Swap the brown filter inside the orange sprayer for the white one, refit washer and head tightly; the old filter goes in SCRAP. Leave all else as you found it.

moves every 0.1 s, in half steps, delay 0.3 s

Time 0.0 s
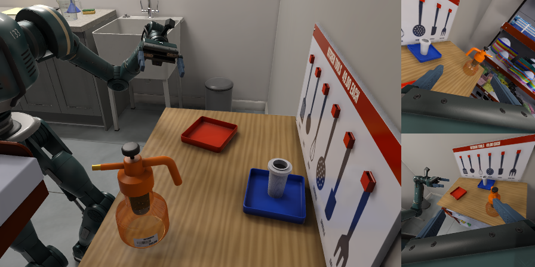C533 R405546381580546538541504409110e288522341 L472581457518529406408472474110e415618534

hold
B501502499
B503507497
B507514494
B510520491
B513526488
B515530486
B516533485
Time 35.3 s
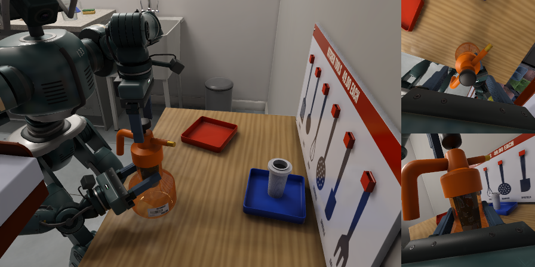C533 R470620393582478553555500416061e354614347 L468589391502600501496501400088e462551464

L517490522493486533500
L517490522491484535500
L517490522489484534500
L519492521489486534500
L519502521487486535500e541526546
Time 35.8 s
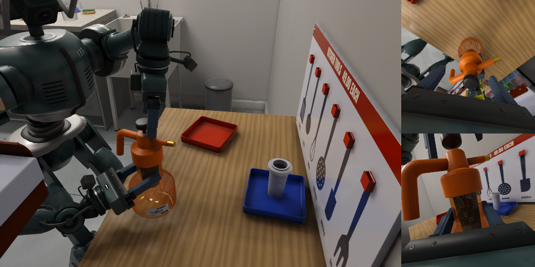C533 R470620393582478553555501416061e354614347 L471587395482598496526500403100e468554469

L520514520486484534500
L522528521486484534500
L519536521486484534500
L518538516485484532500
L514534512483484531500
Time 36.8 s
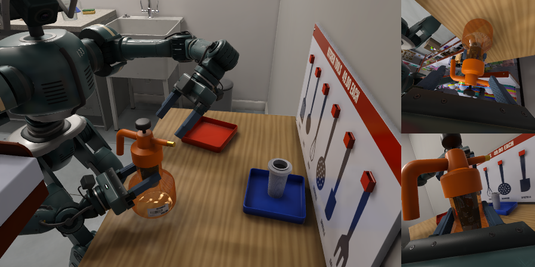C533 R470620393582478553555501416061e354614347 L480596404436566461552500415100e488575494

L476520473478484530500
L477520474477486528500
L482520476478486524500
L486516483484488518500
L490510487489492511500
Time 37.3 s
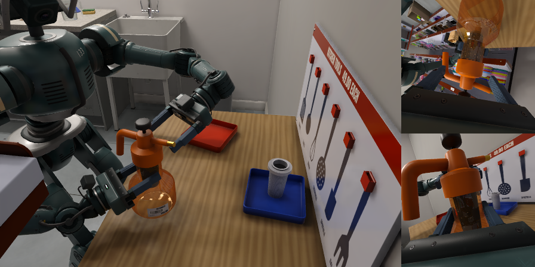C533 R470620393582478553555501416061e354614347 L474602398429538441563499423100e489592501

hold
hold
hold
hold
L493502495498500501500
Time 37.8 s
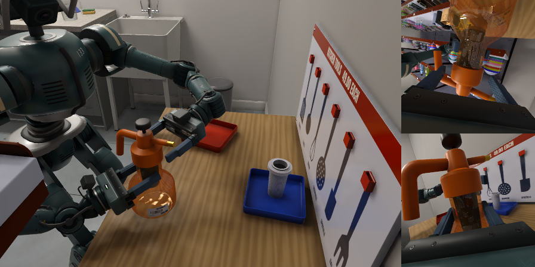C533 R470620393582478553555501416061e354614347 L471606394430519431570499429100e487602503

L487504487498500501493
L477504477500498500500
L473506473500496500494
L474504477
L482504484
hold
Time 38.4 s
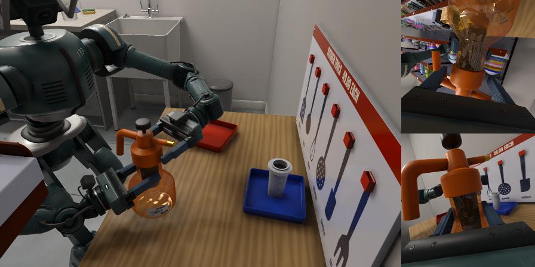C533 R470620393582478553555501416061e354614347 L468606391430519431570499429093e487603502

hold
L500500500
L500500500500500500473
hold
hold
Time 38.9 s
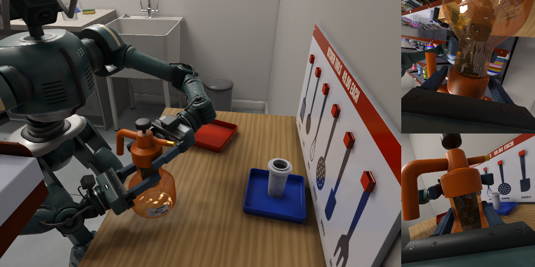C533 R470620393582478553555501416061e354614347 L464607387431519430571499430091e486604499

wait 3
L500498500
L500492500
L500490500
hold
hold
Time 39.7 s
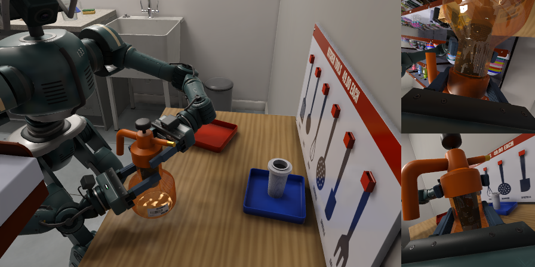C533 R470620393582478553555501416061e354614347 L464607387431519430571499430074e486604499

L500492500
hold
L500496500
L500486500
L500464500
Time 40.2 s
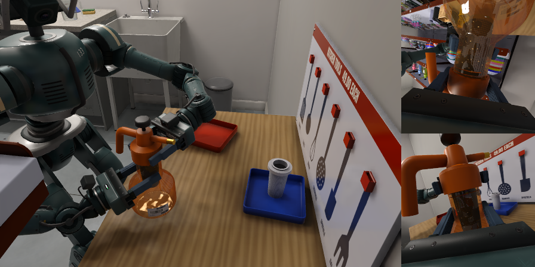C533 R470620393582478553555501416061e354614347 L464605387431519430571499430074e486603499

L502440499
L502420499
L500412500
L500424503502500499500
L501440504505500496500
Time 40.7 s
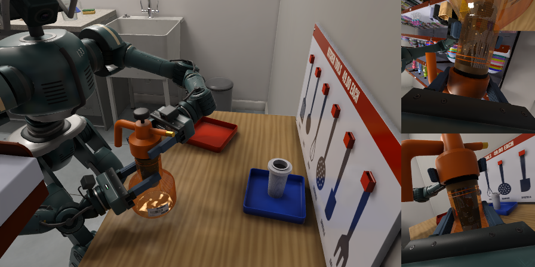C533 R470620393582478553555501416061e354614347 L464598387431519430571499430074e487599499

L501468512509502493500
L503492520516502485500
L505512529521504478500
L506526533525504473500
L504536535526504472500
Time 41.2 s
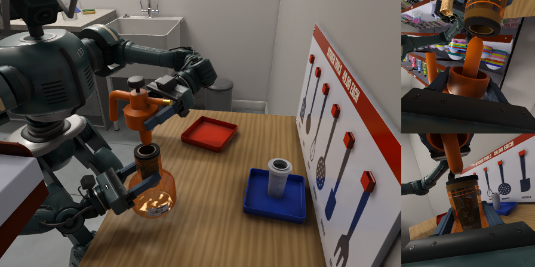C533 R470620393582478553555501416061e354614347 L464581389431523431571499429074e489587498

L506542536526504472500
L506546536525504473500
L507546538526504472500
L507546538526504472500
L507546538526506472500
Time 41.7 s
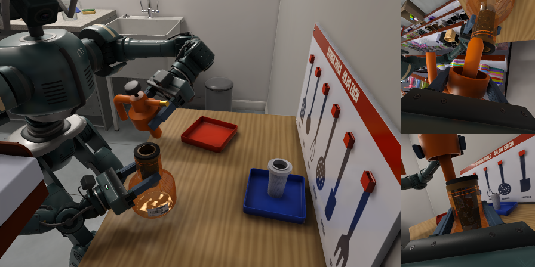C533 R470620393582478553555501416061e354614347 L465588397438552441568499427074e490576502

L507546538526506472500
L508544537525504470500
L508544537525504470500
L510544538523504472500
L508544539523504472500
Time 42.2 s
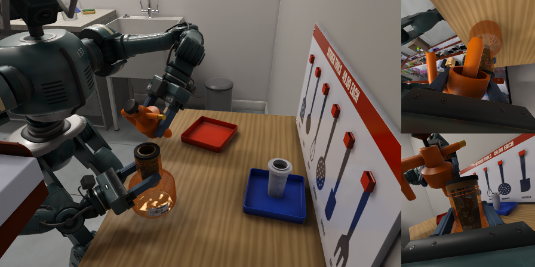C533 R470620393582478553555501416061e354614347 L467600407453578459565499424074e489568504

L510542538525504470500
L510542538525506470500
L510540538522506470500
L510540538522504470500
L510540538524504469500
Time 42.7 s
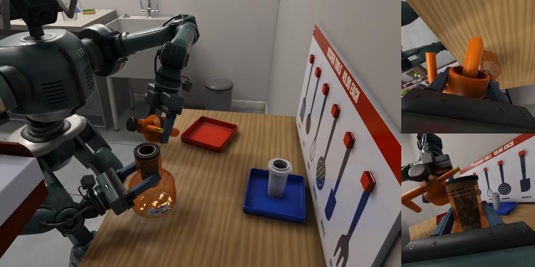C533 R470620393582478553555501416061e354614347 L470612418475595480562499422074e487561504

L511538537524504469500
L511538540522504470500
L510538538522504470500
L510538538521504468500
L510536535521504468500
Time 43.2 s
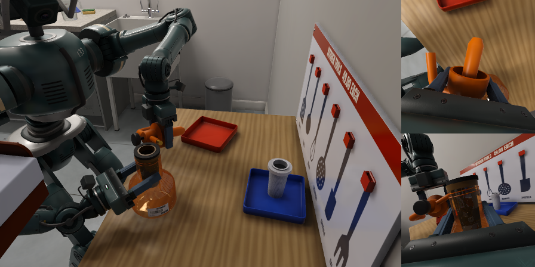C533 R470620393582478553555501416061e354614347 L472623428503600501559499419074e485556500

L510536535521504471500
L509540531519504475500
L506544523514502482500
L503540513507502489500
L499530506
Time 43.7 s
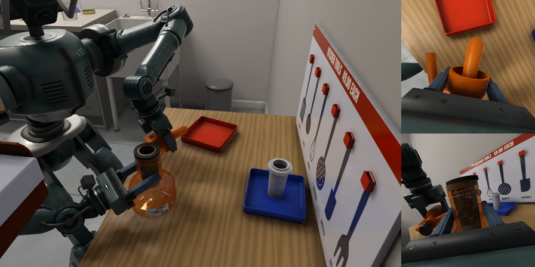C533 R470620393582478553555501416061e354614347 L475631437528594518556499417074e482554493

L500518500
L500508500
hold
hold
hold
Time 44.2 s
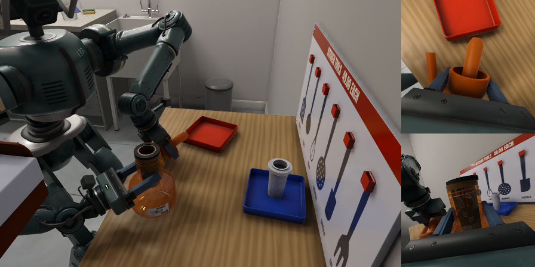C533 R470620393582478553555501416061e354614347 L476641441539589525554500416074e481557488

L500502500499500498500
L500506500498500497500
L499508498498500497500
L499510498496502498500
L499510498496502498500
L500510500
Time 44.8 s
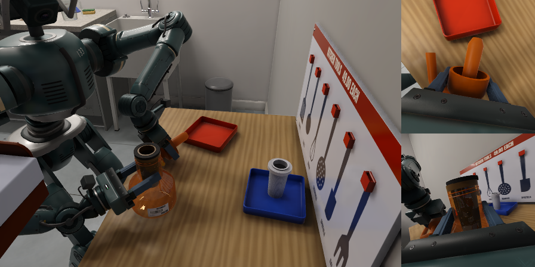C533 R470620393582478553555501416061e354614347 L476642441540588524554498416074e481557488

L500510500
L500510500
R500500500 L500500500
L500498500
hold
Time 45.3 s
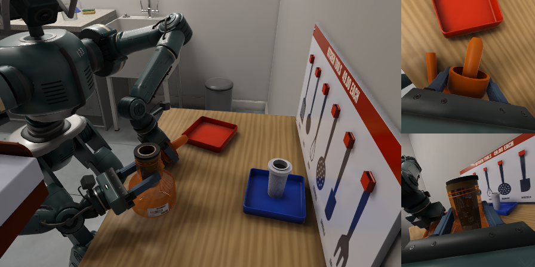C533 R470620393582478553555501416061e354614347 L476645441541588522553496416074e481558487

hold
hold
hold
L500500500500500500517
hold
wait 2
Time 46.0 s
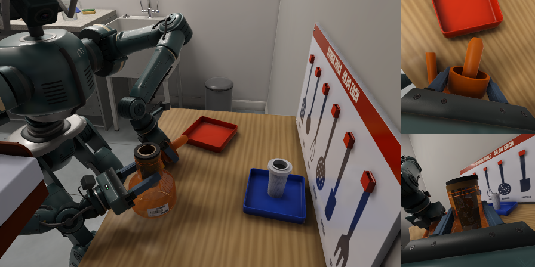C533 R470620393582478553555501416061e354614347 L476645441542588522553496416074e481558487

L500498500
L499486498
L496468495
L493444488498502501500
L490422477498506504496
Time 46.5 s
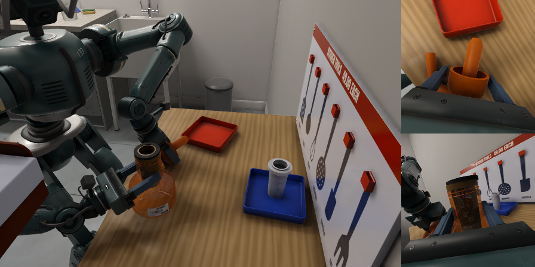C533 R470620393582478553555501416061e354614347 L476644441542588522553496416091e481558487

L488410461496510508500
L491408446495514514500
L494412437492516516500
L494414434494516518495
L493414432494518518500
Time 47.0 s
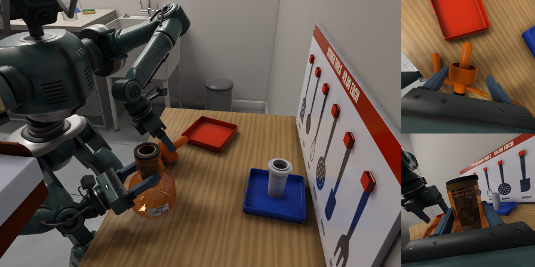C533 R470620393582478553555501416061e354614347 L474629436540590519550496414087e479551490

L491418431494520518496
L492432428495520519500
L490446419494522522496
L488470410496524524500
L489488407497526525500
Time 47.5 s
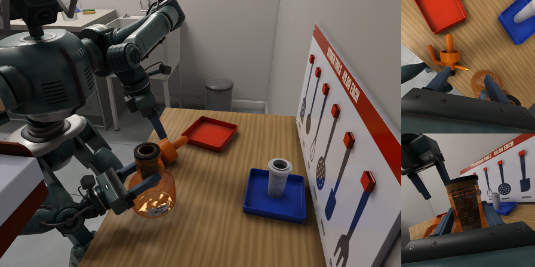C533 R470620393582478553555501416061e354614347 L472606419527596508536497407078e476546487

L490506419497524522500
L494516437496518518500
L496522462497510510500
L499524483498504504497
L501518494500502500497
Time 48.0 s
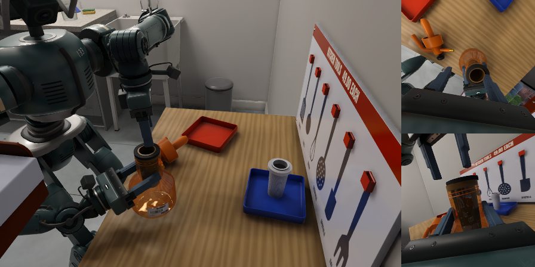C533 R470620393582478553555501416061e354614347 L469598397506600501516500401074e468552470

L502510499
hold
hold
hold
hold
